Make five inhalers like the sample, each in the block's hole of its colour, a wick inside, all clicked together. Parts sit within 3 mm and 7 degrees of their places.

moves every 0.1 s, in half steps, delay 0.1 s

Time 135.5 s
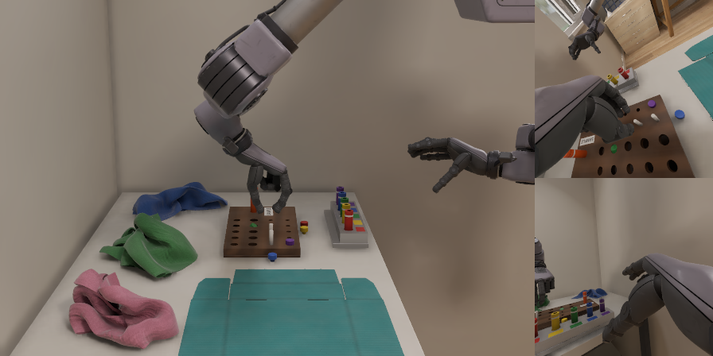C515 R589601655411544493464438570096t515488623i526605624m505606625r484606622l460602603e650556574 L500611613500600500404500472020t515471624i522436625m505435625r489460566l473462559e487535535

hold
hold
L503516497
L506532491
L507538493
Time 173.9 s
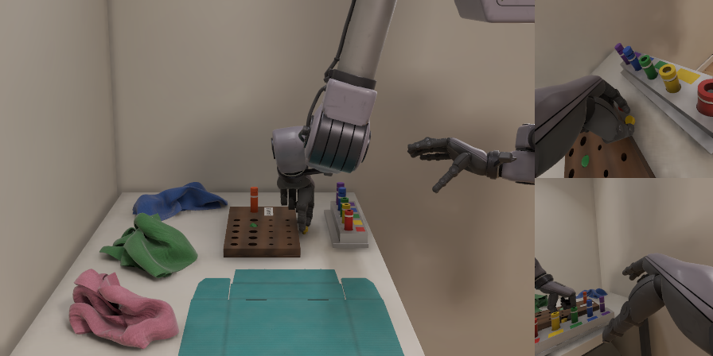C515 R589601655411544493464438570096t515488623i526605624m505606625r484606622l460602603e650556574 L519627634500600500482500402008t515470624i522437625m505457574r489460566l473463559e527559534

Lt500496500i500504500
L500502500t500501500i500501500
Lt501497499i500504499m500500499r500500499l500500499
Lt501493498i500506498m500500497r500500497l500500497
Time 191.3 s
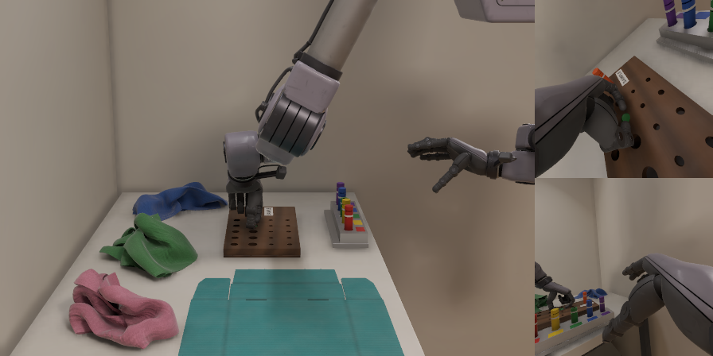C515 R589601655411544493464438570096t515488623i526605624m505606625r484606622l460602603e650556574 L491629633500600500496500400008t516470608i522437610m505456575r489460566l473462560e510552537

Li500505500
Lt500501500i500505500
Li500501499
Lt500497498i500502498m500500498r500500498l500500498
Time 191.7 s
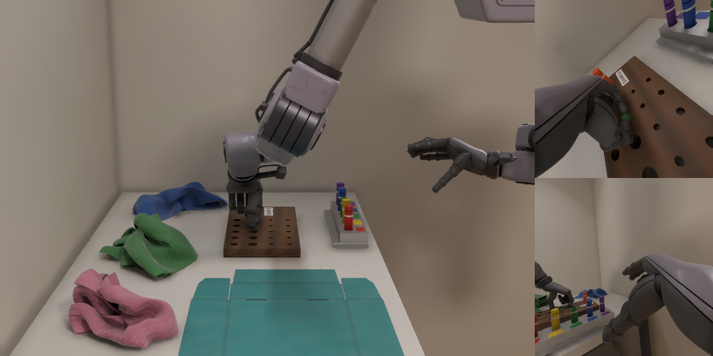C515 R589601655411544493464438570096t515488623i526605624m505606625r484606622l460602603e650556574 L491629633500600500496500400004t516469609i522442610m505456575r489460566l473462560e510552537

L499504499i500503498m500500497r500500497
Lt500496499i499505498m500500497r500500497l500500497
Lm500500497r500500497
Lm500500497r500500497l500500498
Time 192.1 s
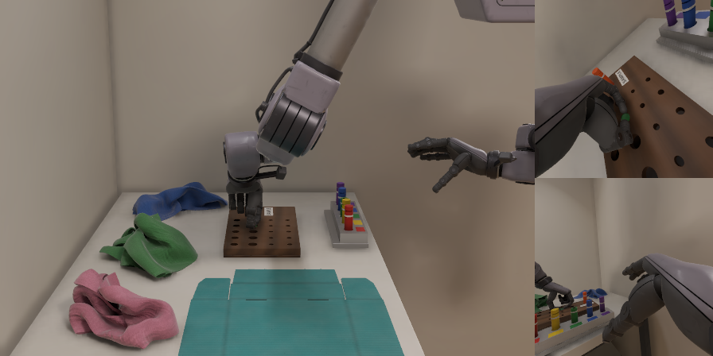C515 R589601655411544493464438570096t515488623i526605624m505606625r484606622l460602603e650556574 L491629633500600500496500400004t516469608i522442609m505456572r489460563l473462558e510552537

Lm500500497r500500497l500500498
Lm500500497r500500497l500500498
hold
Lm500500497r500499498l500499498
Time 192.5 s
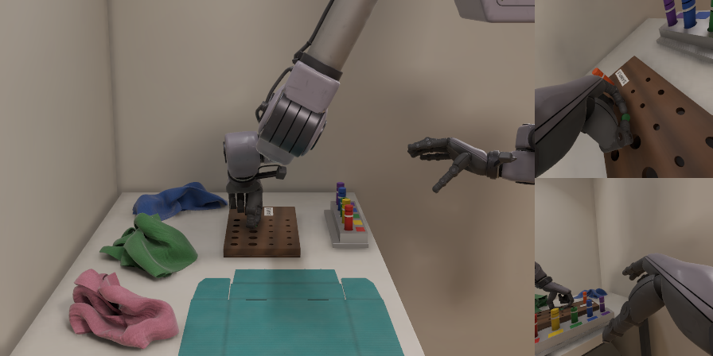C515 R589601655411544493464438570096t515488623i526605624m505606625r484606622l460602603e650556574 L491629633500600500496500400004t515469608i522443609m505456568r489460560l473462555e510552537

hold
L499502499
L499498499
L499494499503500500500m500499499r500499500l500499499
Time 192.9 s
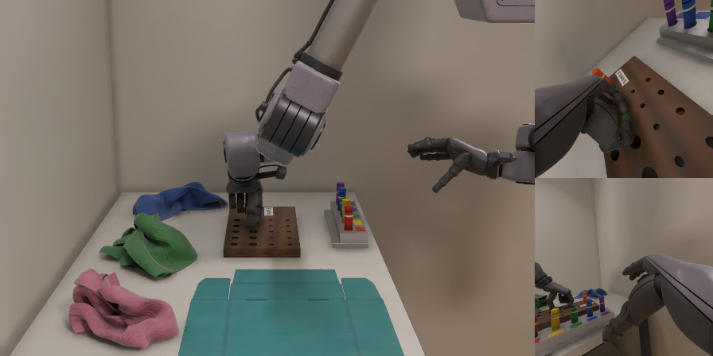C515 R589601655411544493464438570096t515488623i526605624m505606625r484606622l460602603e650556574 L491629633500600500496500400004t515469608i522443609m505456565r488459558l473461553e510552537

L500488500
L500484500500500500500t501495498
L500480500i500502499
L500480500t500498500i500502500
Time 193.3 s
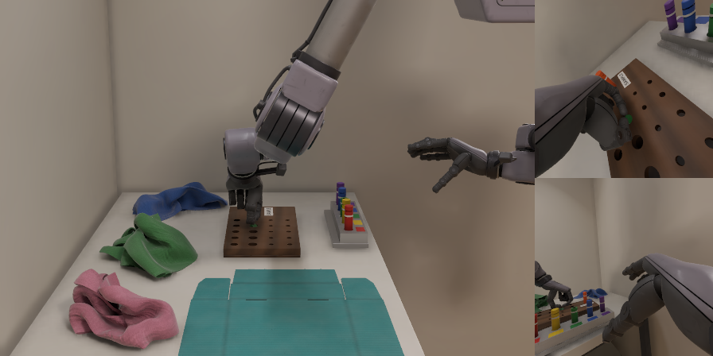C515 R589601655411544493464438570096t515488623i526605624m505606625r484606622l460602603e650556574 L491626633500600500496500400000t516464607i521447607m505455564r488458558l472460552e509552535

L500484500t500500501i500500502m500501510r500502509l501502507
Lt500497501i500502502
Lt500496501i500502501
L500500500t499500501i500498501m500500502l500500502
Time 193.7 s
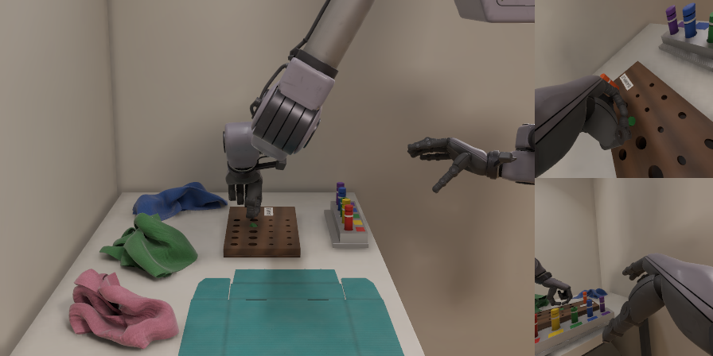C515 R589601655411544493464438570096t515488623i526605624m505606625r484606622l460602603e650556574 L491624633500600500496500400000t516462608i521449609m505456573r489460566l473463558e507551534

L499502501496500501500t500505500i501492500
L494502503492502503500t500508500i501489500
L496504504493502502500t500508500i501490500
L497506500
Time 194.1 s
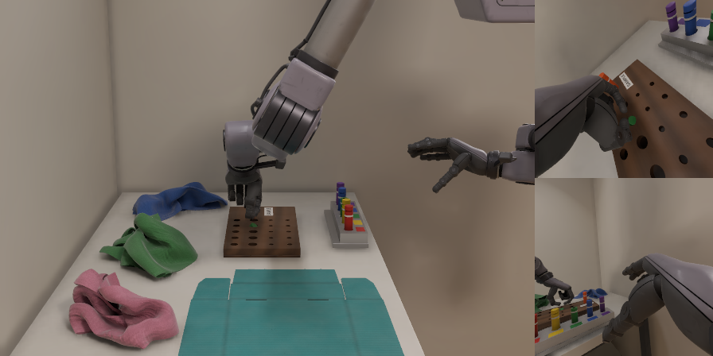C515 R589601655411544493464438570096t515488623i526605624m505606625r484606622l460602603e650556574 L490624634499600497495497400004t516467608i522440609m505456574r489460566l473463560e507551536

L500510497i500498500
L500510500
L500510503
L500510500
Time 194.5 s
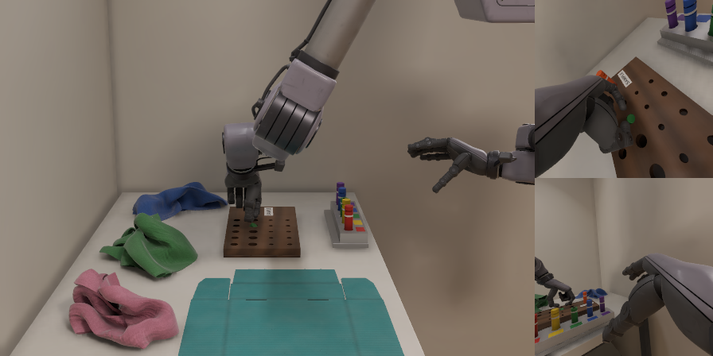C515 R589601655411544493464438570096t515488623i526605624m505606625r484606622l460602603e650556574 L490626634499600496495496400010t515471608i522436610m505456574r489460566l473463560e508551537

L500512500
L500510500
L500508500
hold
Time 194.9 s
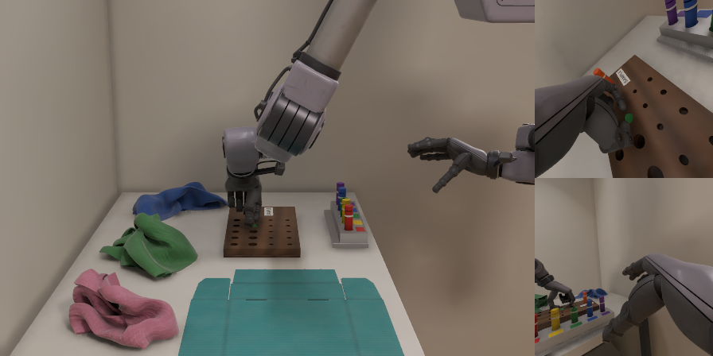C515 R589601655411544493464438570096t515488623i526605624m505606625r484606622l460602603e650556574 L490628634499600496495496400010t515471608i522436610m505456574r489460566l473463560e509552538

L500504500
hold
hold
hold
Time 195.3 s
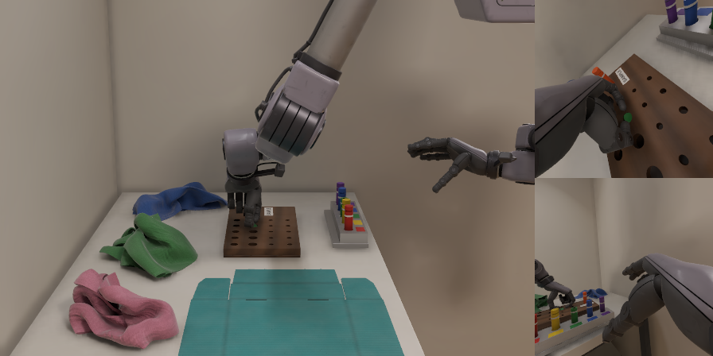C515 R589601655411544493464438570096t515488623i526605624m505606625r484606622l460602603e650556574 L490629634499600496495496400010t515471608i522436609m505456574r489460566l473463560e509552538

hold
hold
L500502500
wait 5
Li500499501
L500500500
hold
hold
L499500499503500500500
Lt500496500i500503500
Lt500495500i499505500
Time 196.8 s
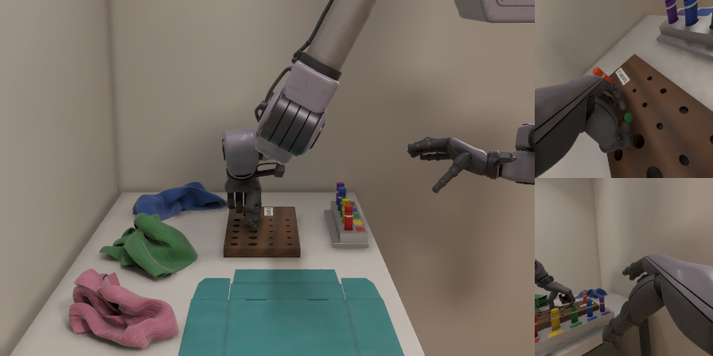C515 R589601655411544493464438570096t515488623i526605624m505606625r484606622l460602603e650556574 L490629634499600497495497400010t515471608i522436610m505456574r489460566l473463560e509552538

Li499505500
Lt500499500i499505500
Lt500503500i499505500
Lt501501499i500501499
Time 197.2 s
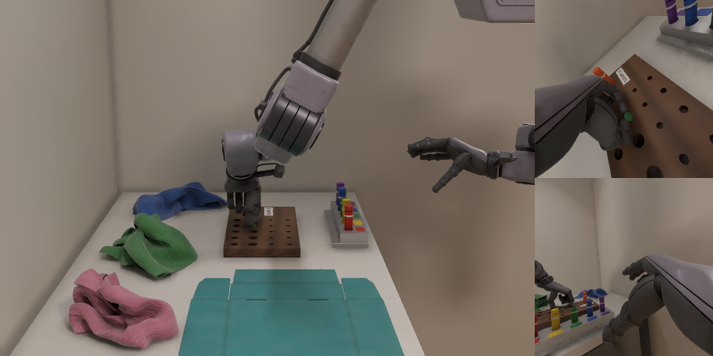C515 R588601655411544493464438570096t515488623i526605624m505606625r484606622l460602603e650556574 L490629634499600498495497400003t515468609i522442610m505456574r489460566l473463560e509552538

L501502499t501497498i500502497m500500498r500500498l500500498
Li500502498m500500497r500500497
Li500503499m500500497r500500497l500500497
Lm500500497r500500497
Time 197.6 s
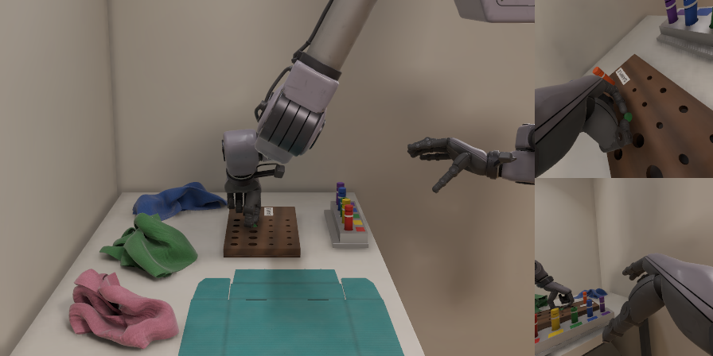C515 R588601655411544493464438570096t515488623i526605624m505606625r484606622l460602603e650556574 L490629634499600497495497400004t515468608i522443609m505456572r489460564l473462558e509552538

Lm500500497r500500497l500500498
Lm500500497r500500497l500499498
Lt501496499m500500497r500499498
Li500504498r500499498l500499498
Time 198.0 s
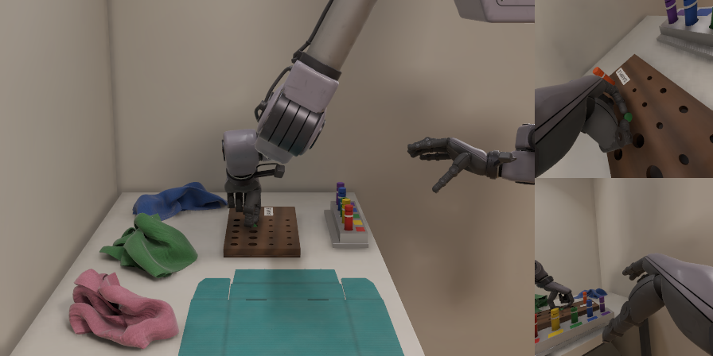C515 R588601655411544493464438570096t515488623i526605624m505606625r484606622l460602603e650556574 L490629634499600497495497400004t515468608i522443609m505456568r489460561l473462555e509552538

hold
Lm500500499r500499499l500499499
L500502500r500499499
L500504500
Lm500499499l500500499
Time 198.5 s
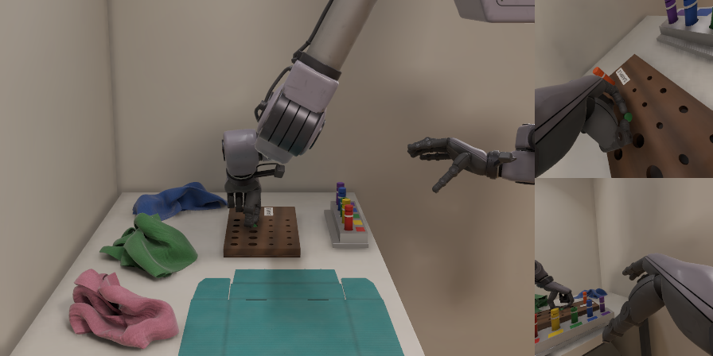C515 R588601655411544493464438570096t515488623i526605624m505606625r484606622l460602603e650556574 L490629634499600497495497400004t515468608i522443609m505456566r488458559l472461553e509552538

Lr500500499
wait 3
L501502499
hold
L500500500
L500498500
hold
L500496500
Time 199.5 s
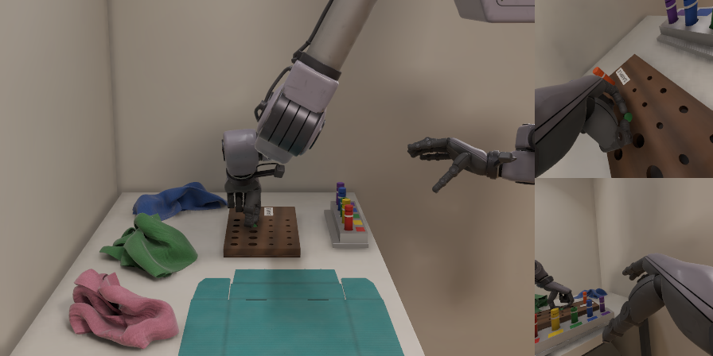C515 R589601655411544493464438570096t515488623i526605624m505606625r484606622l460602603e650556574 L490629634499600497495497400004t515468608i522443609m505455565r488458557l472461552e509552538

L500492500
L500490500
L500488500t500497500i500502500m500500499
L500486500t499502501i500498502m500501502r500501502l500500502
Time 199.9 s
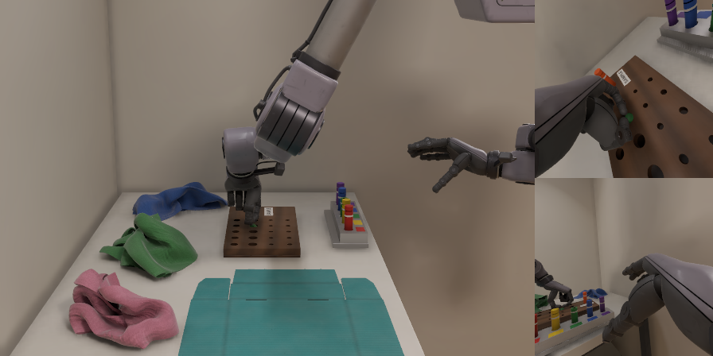C515 R589601655411544493464438570096t515488623i526605624m505606625r484606622l460602603e650556574 L490627634499600497495497400000t516465607i522446607m505455565r488458557l472461552e509552537

L500490500t499499501i500501502m500501509r500502509l501502507
Lt500496501i500503501m500501509
Li500504500
L500500500t500502500i501494500
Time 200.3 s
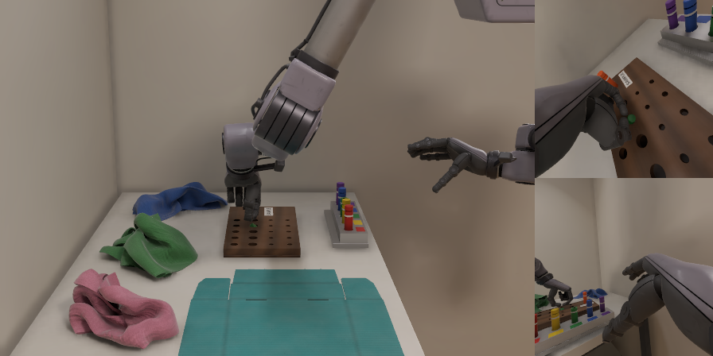C515 R589601655411544493464438570096t515488623i526605624m505606625r484606622l460602603e650556574 L490625633499600497495497400000t515463608i521448609m505457572r489460565l473463558e508551536

Lt500507500i501490500
Lt500510500i501488500
Lt500508500i501492500
hold
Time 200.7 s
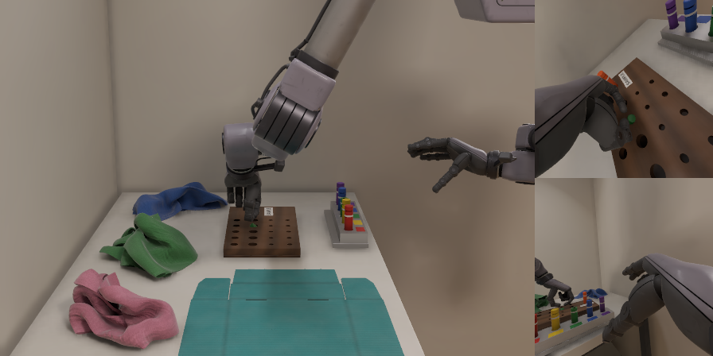C515 R589601655411544493464438570096t515488623i526605624m505606625r484606622l460602603e650556574 L490625633499600497495497400005t516468608i522439609m505457574r489460566l473463559e508551536

hold
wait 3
L501502496
L501502490
L503504486
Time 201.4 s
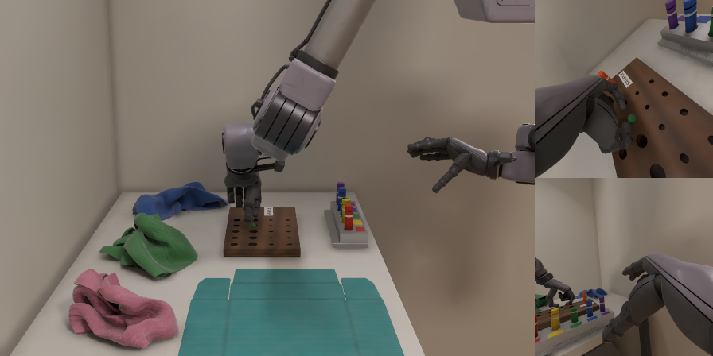C515 R589601655411544493464438570096t515488623i526605624m505606625r484606622l460602603e650556574 L490626633499600497495497400011t516472608i523435609m505457574r489460566l473463559e508551536

L503504489
L504504490
L503504489
L501504487
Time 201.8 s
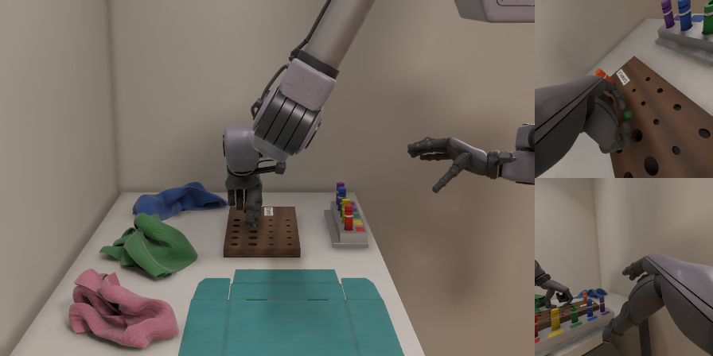C515 R589601655411544493464438570096t515488623i526605624m505606625r484606622l460602603e650556574 L490626631499600498495498400011t516472608i523435609m505457574r489460566l473463559e508551534

L500506492
L499506496
L497506500
L494504500
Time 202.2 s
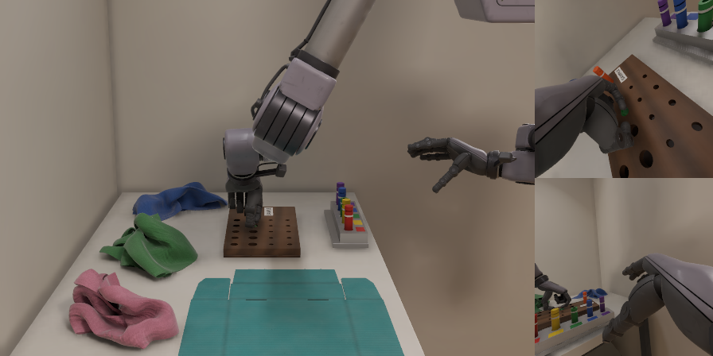C515 R589601655411544493464438570096t515488623i526605624m505606625r484606622l460602603e650556574 L490627629499600497495497400011t516472608i523435609m505457574r489460566l473463559e508551532

hold
L494500500
L494500500
L494500500i500499501
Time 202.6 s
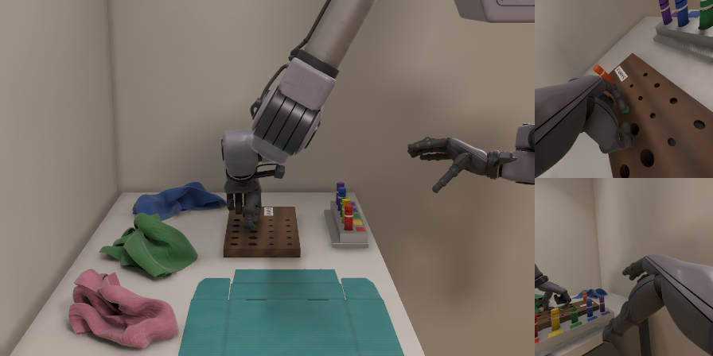C515 R589601655411544493464438570096t515488623i526605624m505606625r484606622l460602603e650556574 L490628629499600498495497400011t516472608i523435609m505457574r489460566l473463559e507551533

L494502497
L494502497
hold
L496504499
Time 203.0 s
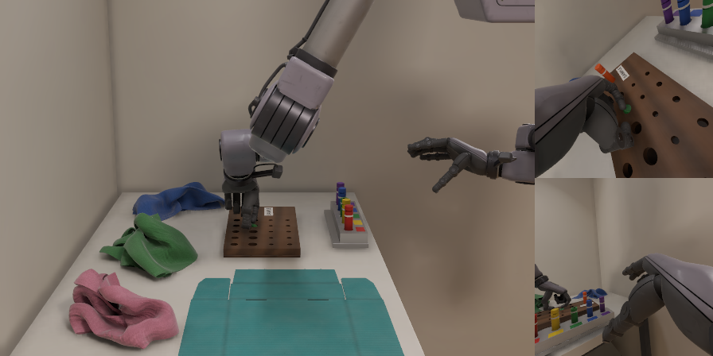C515 R589601655411544493464438570096t515488623i526605624m505606625r484606622l460602603e650556574 L489628629499600498495498400012t515473608i523435609m505457574r489460566l473463559e506550533

L496500501i500498501
L500500500
hold
L501502499i500499501
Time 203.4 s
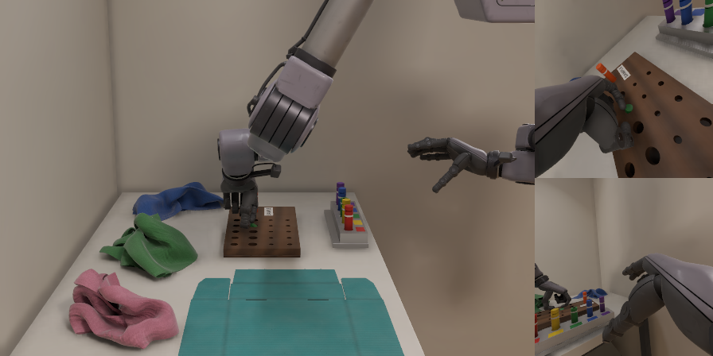C515 R588601655411544493464438570096t515488623i526605624m505606625r484606622l460602603e650556574 L488627629499600498495498400012t515473608i523434609m505457574r489460566l473463559e506550533

hold
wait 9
Li500500501
hold
hold
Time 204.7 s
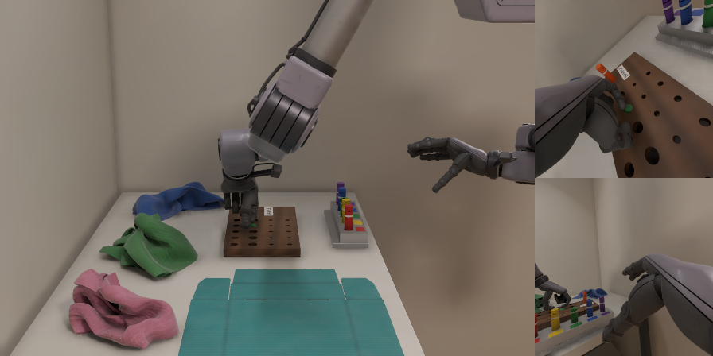C515 R589601655411544493464438570096t515488623i526605624m505606625r484606622l460602603e650556574 L488627629499600498495498400012t515473608i523435610m505457574r489460566l473463559e506550533

L497504500
Li500499501
hold
L497504497
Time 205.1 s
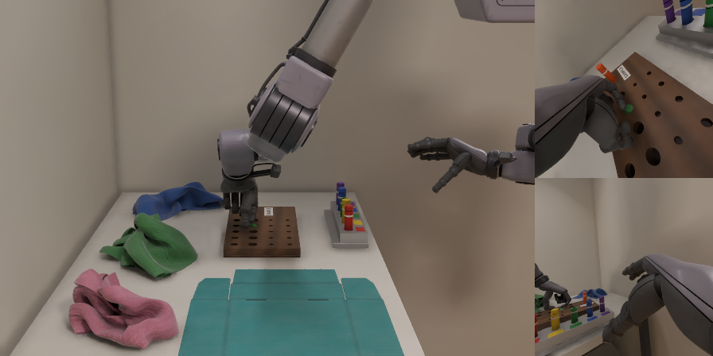C515 R588601655411544493464438570096t515488623i526605624m505606625r484606622l460602603e650556574 L488628629499600498495498400012t515473608i523435609m505457574r489460566l473463559e506550533

hold
L497504497i500498502
hold
hold
L499504499
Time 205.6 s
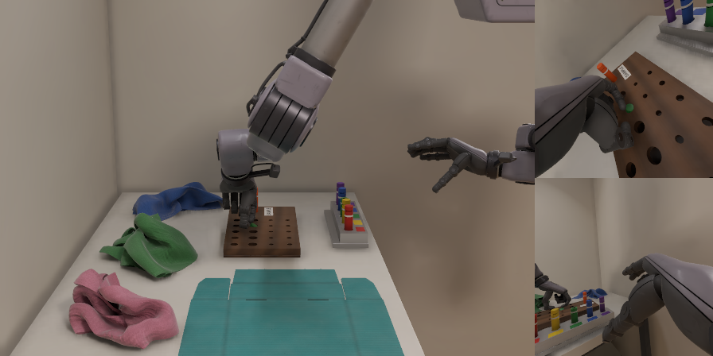C515 R588601655411544493464438570096t515488623i526605624m505606625r484606622l460602603e650556574 L487628629499600498495498400011t516472608i523435610m505457574r489460566l473463559e506550533

Li500497502
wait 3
L500500497
L501498499
L507498507500506500500
L513498518501510499500i500498500
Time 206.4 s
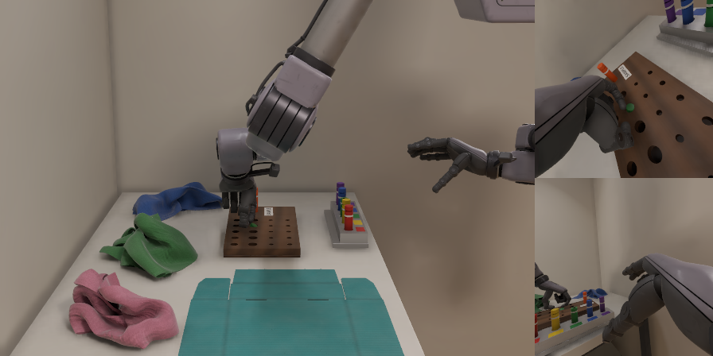C515 R588601655411544493464438570096t515488623i526605624m505606625r484606622l460602603e650556574 L487627629499600498495497400012t516472608i523434611m505457574r489460566l473463559e505550533

L516500524501512499500i500499500
L514500522501512499500i500501499
L509504514i500502499
L501504504500504500500
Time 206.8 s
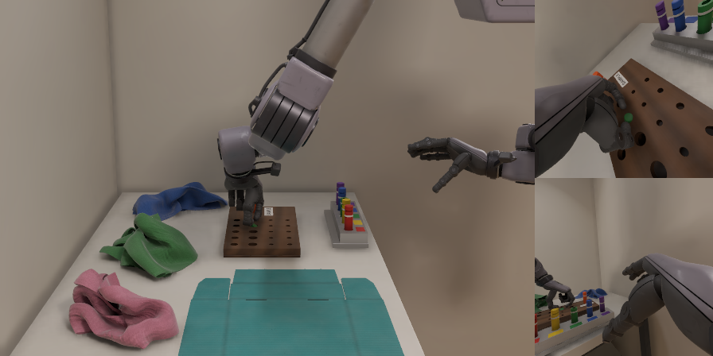C515 R589601655411544493464438570096t515488623i526605624m505606625r484606622l460602603e650556574 L490627634500600499486499401013t515473608i523433610m505457574r489460566l473463559e507551537

L500504500
hold
L500502500
hold
hold
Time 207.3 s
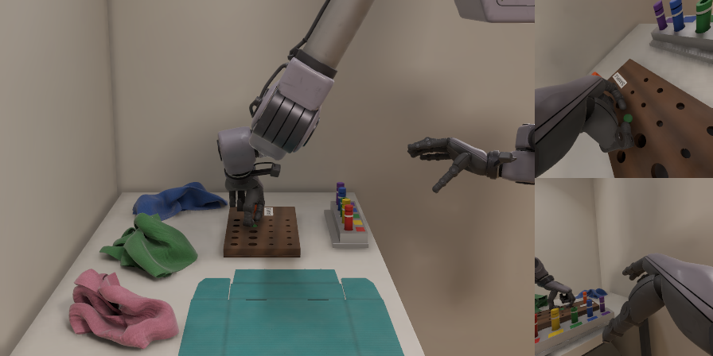C515 R589601655411544493464438570096t515488623i526605624m505606625r484606622l460602603e650556574 L490628634500600498486498401012t515473608i523434610m505457574r489460566l473463559e507551538

hold
L500502500
L500504500
L500506500
L500506500
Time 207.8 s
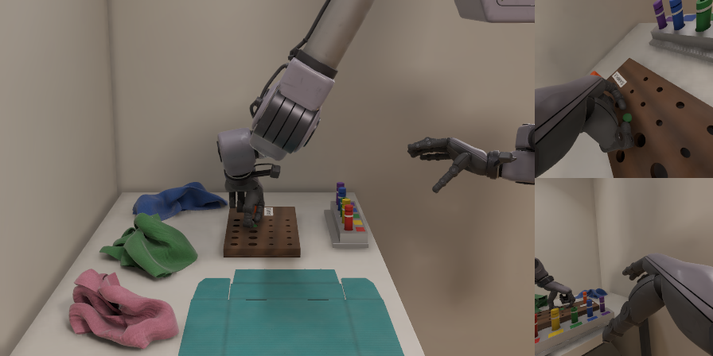C515 R589601655411544493464438570096t515488623i526605624m505606625r484606622l460602603e650556574 L490629634500600498486498401012t515473608i523434610m505457574r489460566l473463559e507551538

L500506500
L500506500
Lt500498500i500503500
Lt500496500i500504500
hold
